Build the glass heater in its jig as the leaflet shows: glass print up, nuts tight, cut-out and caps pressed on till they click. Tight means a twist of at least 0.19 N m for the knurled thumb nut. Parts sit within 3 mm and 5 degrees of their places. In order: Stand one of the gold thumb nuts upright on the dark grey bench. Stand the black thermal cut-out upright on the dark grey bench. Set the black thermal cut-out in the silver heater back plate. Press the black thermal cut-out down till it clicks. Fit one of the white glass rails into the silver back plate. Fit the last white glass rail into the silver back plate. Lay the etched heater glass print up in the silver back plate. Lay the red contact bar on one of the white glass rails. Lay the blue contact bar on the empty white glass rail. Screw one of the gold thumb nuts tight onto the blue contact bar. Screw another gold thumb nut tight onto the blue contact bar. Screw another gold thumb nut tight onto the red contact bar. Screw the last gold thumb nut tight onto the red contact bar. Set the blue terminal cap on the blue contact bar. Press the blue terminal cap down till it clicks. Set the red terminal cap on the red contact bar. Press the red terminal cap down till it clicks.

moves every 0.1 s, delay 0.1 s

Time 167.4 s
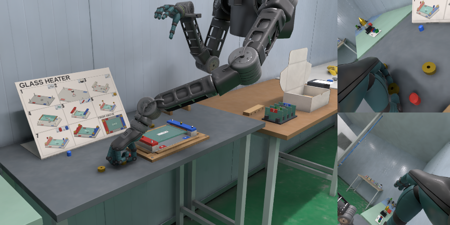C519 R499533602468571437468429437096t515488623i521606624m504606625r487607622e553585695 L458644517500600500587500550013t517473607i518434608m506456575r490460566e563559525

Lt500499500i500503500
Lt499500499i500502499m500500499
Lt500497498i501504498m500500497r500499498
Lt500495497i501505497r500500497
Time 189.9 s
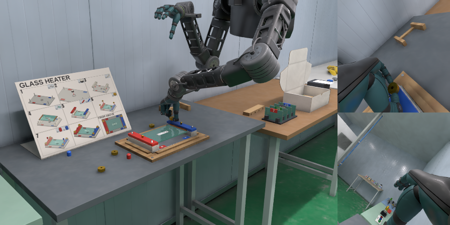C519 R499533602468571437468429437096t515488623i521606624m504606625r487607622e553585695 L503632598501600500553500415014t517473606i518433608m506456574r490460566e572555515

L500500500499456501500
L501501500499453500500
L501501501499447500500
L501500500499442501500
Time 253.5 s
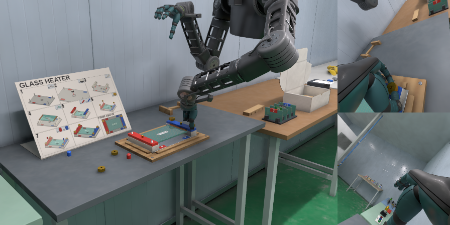C519 R499533602468571437468429437096t515488623i521606624m504606625r487607622e553585695 L523633576500600500483500401008t518469606i519437607m506455563r490457556e582544504

L500499503501561500500
L500499503500561499500
L500499503499561499500e456502530
L501499502499561499500
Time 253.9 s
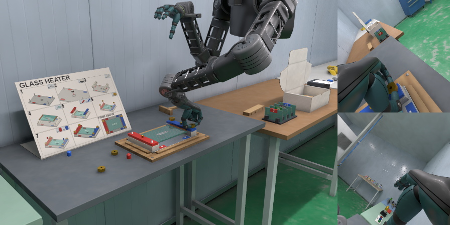C519 R498533602468571437468429437096t515488623i521606624m504606625r487607622e553585695 L524633576500600501415500447008t518470606i518437607m506455563r490457556e565548513

L501499502500561500500
L502499502500561499500e470494524
L502499501499561500500
L501499501499546500500
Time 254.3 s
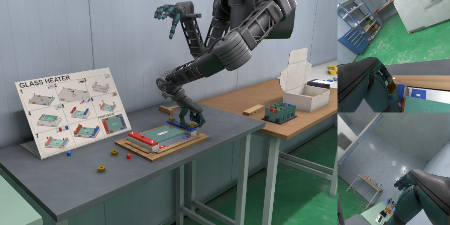C519 R498533602468570437468429437096t515488623i521606624m504606625r487607622e553586694 L524633576500600501404500528008t518470606i518437607m506455563r490457556e551546524

L501499501499523500500
L501499500499507499500
hold
hold
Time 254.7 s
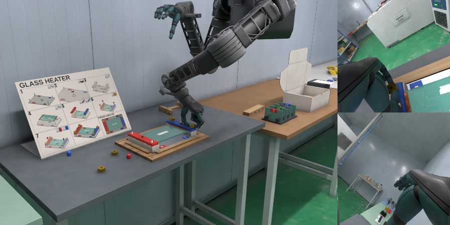C519 R498533602468570437468429437096t515488623i521606624m504606625r487607622e553586694 L524633576501600500417501556008t519470606i518437607m506455563r490457556e547545527

L501499501500499500500t499487494i502512494
L501499501500494500500t499494497i501506497
L501499501500486500500t500501500i500501500
L500499501500468501500t500502500i500498500
L500500502499451501500t500504501i500497500e517505486
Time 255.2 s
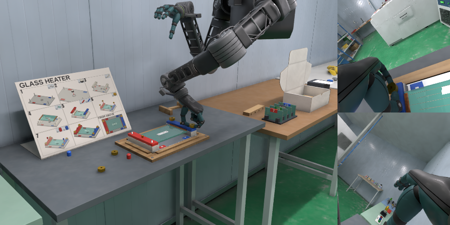C519 R498533602468570437468429437096t515488623i521606624m504606625r487607622e553586694 L524633576501600500412501548010t519470607i518436608m506455563r490457556e548545527

L499500501499442500500t500503500
L498499500500439500500t500502499
L498499499500439500500i500499500m500501503r500501503
L499500499500439500500t499500500m500501507r500502506e538498472
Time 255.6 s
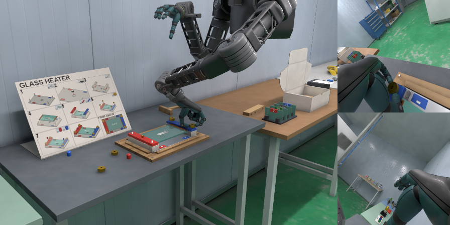C519 R498533603468570437468429437096t515488623i521606624m504606625r487607622e553585695 L524633577500600500403500475015t519474607i518433608m506455563r490457556e557548519

L498500500500439500500m500501509r500503507
L498499499500439501500r500501506
L499499499500439501500m500500504r500500504
L500500499500440501500m500500502r500500503e543486477
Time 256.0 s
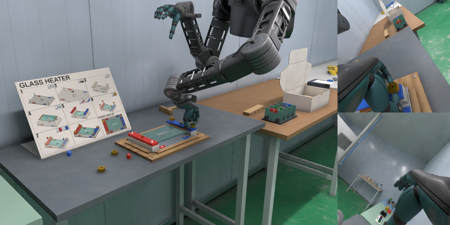C519 R498533602468570437468429437096t515488623i521606624m504606625r487607622e553585695 L523633576501600499455500411015t518474607i518433608m506457571r490460563e573546508

L500500499501447501500m500500502
L499499499501455501500
L500499500501459501500e532503496
L501499501500462501500e538514502
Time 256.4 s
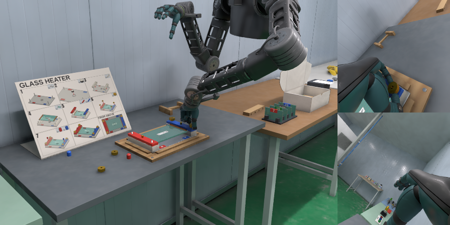C519 R499533602468570437468429437096t515488623i521606624m504606625r487607622e553585695 L523632576501600500529500404015t518474607i518433608m506457574r490460566e588542501

L502500500500463500500e538519506
L501501499500464500500
L500500499500462501500
L500500500499459501500
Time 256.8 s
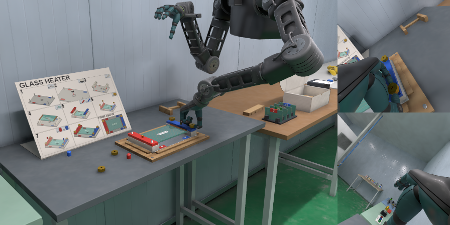C519 R499533602468571437468429437096t515488623i521606624m504606625r487607622e553586695 L523632576501600501573500432015t518474607i518433608m506457574r490460566e602548503

L500500501499455501500
L500500500499449500500
L501500499499445500500
L501500500499461501500
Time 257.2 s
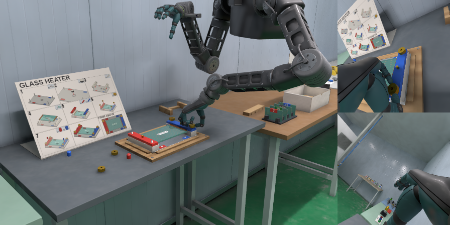C519 R499533602468571437468429437096t515488623i521606624m504606625r487607622e553585694 L523632575500600501599500487015t518474607i518433608m506457574r490460566e614561513

L501500501499482501500
hold
hold
hold
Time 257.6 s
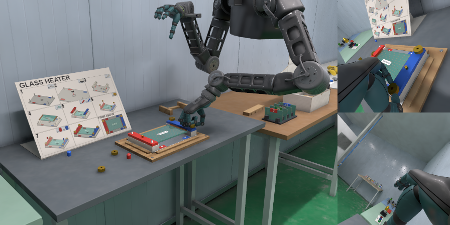C519 R499533602468570437468429437096t515488623i521606624m504606625r487607622e553585694 L524632575499600500597501523015t518474607i518433608m506457574r490460566e619569523

hold
hold
L499499499t500495500i500505500
L499498498501501499500
L499497498t499498500i500505500
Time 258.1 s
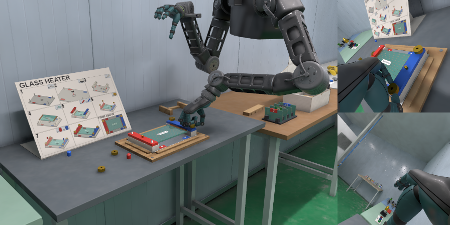C519 R499533602468571437468429437096t515488623i521606624m504606625r487607622e553586695 L524632575499600500597501523013t518474607i518434608m506457574r490460566e619569523

L498498499500502500500t500497498i501504498
L498499500500512500500t501486493i503512493m500500497r500499498
L499499500500523500500t502481490i503515490r500500497
L498499499500529500500t502484493i502512494m500500497r500500497
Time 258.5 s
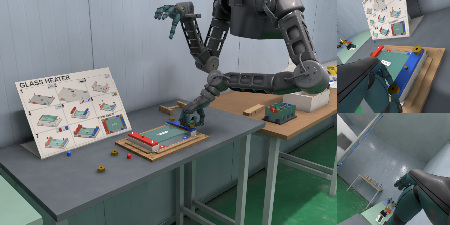C519 R499533603468571437468429437096t515488623i521606624m504606625r487607622e553586694 L523632575500600500599500516010t517472607i518437607m506457573r490460565e618568521

L498499500500530500500t501483492i503515492m500500497r500500497
L498499500501530500500t500480490i503517490m500500497r500500497
L498500500501530500500t500478488i504519488m500500497r500500497
L499501501501530500500t500476486i502521486m500500497r500500497
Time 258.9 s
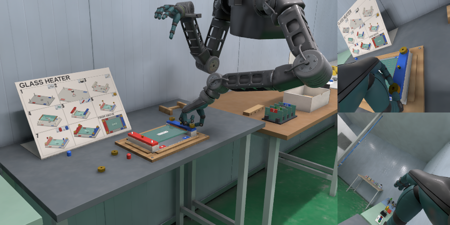C519 R499533602468570437468429437096t515488623i521606624m504606625r487607622e553586694 L523632575500600500597500475009t520471607i520437608m506457569r490460561e613558510

L499501502501530499500m500500497r500499497
L499501501500530499500m500500497
L499502501500530500500m500500497r500499498
L499502501500530500500
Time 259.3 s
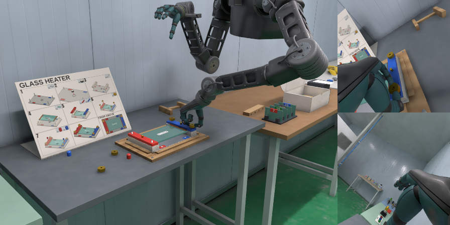C519 R499533602468570437468429437096t515488623i521606624m504606625r487607622e553586695 L523632575500600500578500438009t521471607i518437608m506457565r490459558e604549504

L499503501501531500500
L500503502500531500500m500498499r500499499
L500504502500529500500
L501504502500519499500
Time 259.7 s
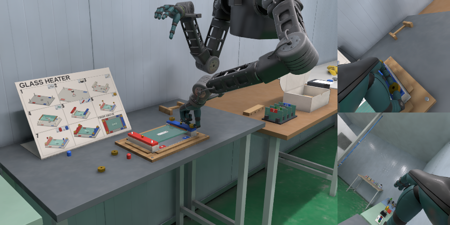C519 R499533602468570437468429437096t515488623i521606624m504606625r487607622e553586695 L523632575500600500546500411009t523471607i518437608m506456563r490458556e595545502

L501503501501509499500
hold
hold
Lt494477486i505522485
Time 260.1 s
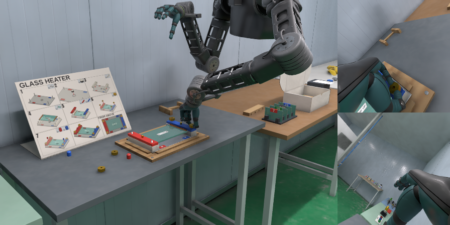C519 R499533602468571437468429437096t515488623i521606624m504606625r487607622e553586695 L522632576500600501532501405010t524471607i518437608m506455563r490457556e592546502

hold
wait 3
L501502501t497480490i504518488
L501500500t497492497i501508497
Lt500501500i500499500
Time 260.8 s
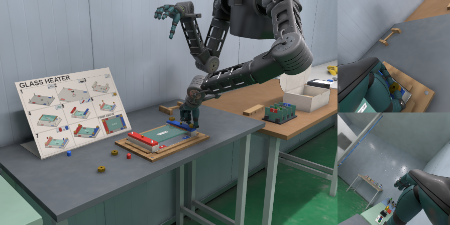C519 R499533602468571437468429437096t515488623i521606624m504606625r487607622e553586695 L522632576500600501532501405010t524471607i518437608m506455563r490457556e592546502

L501499501t500503500i500497500
L501494501t500506501i500495500
L501487501t496508501i499493500m500501505r500501504
L500477500t494504499m500501506r500502506
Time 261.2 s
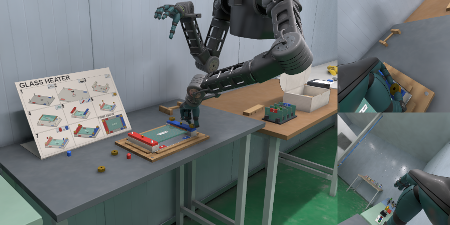C519 R499533602468571437468429437096t515488623i521606624m504606625r487607622e553586694 L523630576500600501531501405016t524475608i518433608m506455563r490457556e592545502

L500469500i499497500m500500506r500502508
L500466500t497499499m500500506
L500469500t498499500m500501505r500500504
L500476500m500501504
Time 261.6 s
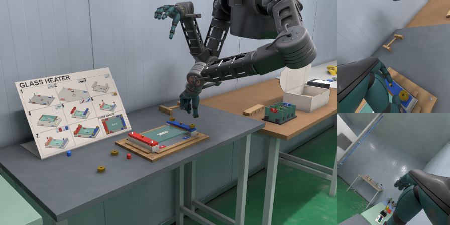C519 R498533602468570437468429437096t515488623i521606624m504606625r487607622e553585694 L523618576500600501531500405021t518478606i517429608m506456571r490460564e594540500

L500484500
L500492500
hold
hold
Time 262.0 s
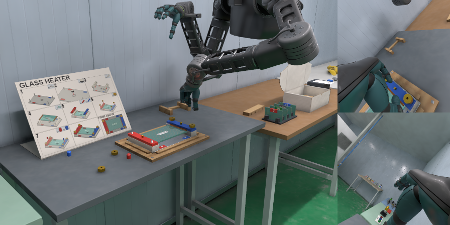C519 R499533602468571437468429437096t515488623i521606624m504606625r487607622e553586695 L523612576500600501531500405020t517477607i517429608m506456574r490459566e594537498

hold
B503501500
B511506500
B522513500
B534520500
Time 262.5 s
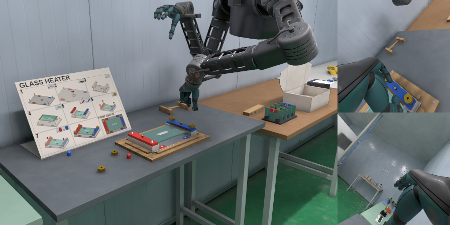C519 R498533602468571437468429437096t515488623i521606624m504606625r487607622e552586693 L522612575501600501531501405020t517477607i517429608m506456574r490459566e593537497

B545525500
B552530500
B556533499
B558534499
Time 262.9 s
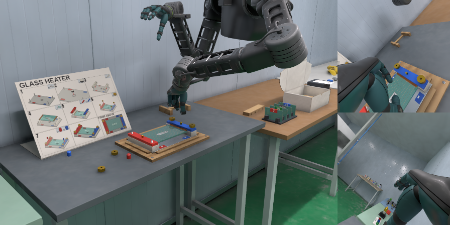C519 R483533589468571437468429437096t515488623i521606624m504606625r487607622e538586680 L507612562500600501531501405020t517477607i517429608m506456574r490459566e579537484

B557533500
B553531500
B547527500
B538522500
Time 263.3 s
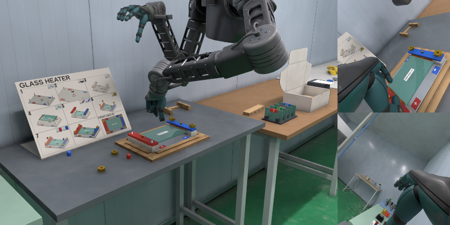C519 R461533568468570437468429437096t515488623i521606624m504606625r487607622e514586658 L485612541500600501530500405020t517477607i517429608m506456574r490459566e555537462

B528516500
B516509500
hold
L502501502
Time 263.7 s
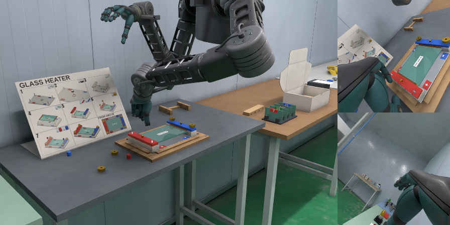C519 R452532560468570437468429437096t515488623i521606624m504606625r487607622e507585652 L476612533500600501530500405020t517477607i517429608m506456574r490459566e548538456

hold
hold
hold
hold
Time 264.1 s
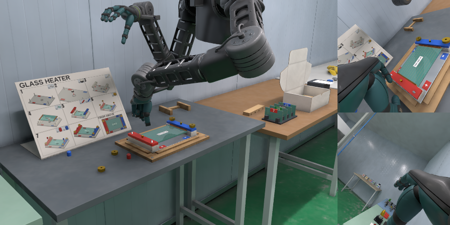C519 R453533560468570437468429437096t515488623i521606624m504606625r487607622e508585652 L477612534500600501530501405020t517477607i517429608m506456574r490459566e549538456

hold
L497500500500493500500
L493501501500485500500
L488502502500474500500
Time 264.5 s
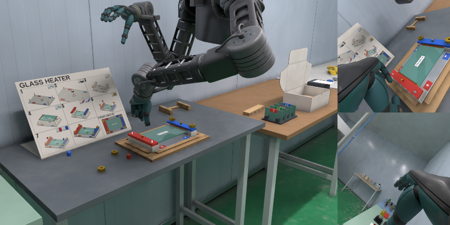C519 R453533560468570437468429437096t515488623i521606624m504606625r487607622e507586652 L476612533501600501536500407020t517477607i517429608m506456574r490459566e549537456

L483503503500466500500
L480503504500460500500e510525511
L479504505499456500500e514541520
L478506504499451500500e512550529
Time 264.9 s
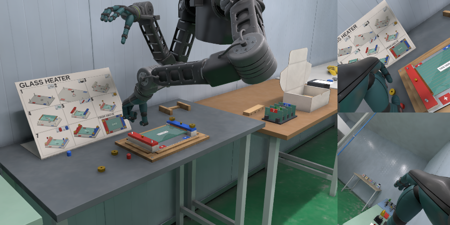C519 R453533560468570437468429437096t515488623i521606624m504606625r487607622e507585652 L469613535501600501575500434020t517477607i517429608m506456574r490459566e551542457

L475507503499447501500
L474509503499445501500
L475511504499444501500
L477514504498444500500
